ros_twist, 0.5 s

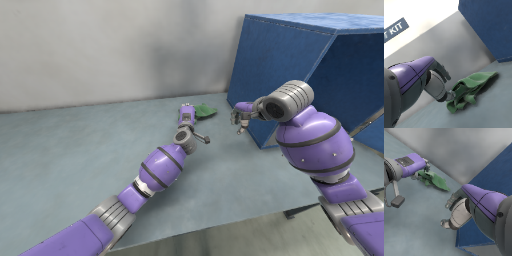R 523 -173 962, 7 1 -100, 99 14 7, 33, tips 15 22 124, 21 71 125, 4 71 125, -13 71 122. L 668 9 899, 74 0 -67, -67 -1 -74, 34, tips 15 -23 124, 21 -71 125, 4 -71 125, -13 -72 122. Base. Head 0 45. Camera 171 0 1304, 71 0 -71, 0 -100 0

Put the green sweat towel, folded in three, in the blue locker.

right_twist: {linear: {x: 0.000, y: 0.000, z: 0.000}, angular: {x: 0.00, y: 0.00, z: 0.00}}
right_gripper: {position: 0.034}
right_thumb: {thumb_x: 0.000, thumb_y: 0.000, thumb_z: 0.000}
right_index: {index_x: 0.000, index_y: 0.000, index_z: 0.000}
right_middle: {middle_x: 0.000, middle_y: 0.000, middle_z: 0.000}
right_ring: {ring_x: 0.000, ring_y: 0.000, ring_z: 0.000}
left_twist: {linear: {x: 0.064, y: 0.001, z: -0.024}, angular: {x: 0.00, y: 0.00, z: 0.00}}
left_gripper: {position: 0.034}
left_thumb: {thumb_x: 0.000, thumb_y: 0.000, thumb_z: 0.000}
left_index: {index_x: 0.000, index_y: 0.000, index_z: 0.000}
left_middle: {middle_x: 0.000, middle_y: 0.000, middle_z: 0.000}
left_ring: {ring_x: 0.000, ring_y: 0.000, ring_z: 0.000}
cmd_vel: {linear: {x: 0.000, y: 0.000}, angular: {z: 0.000}}
head: {pan: 0.00, tilt: 0.00}
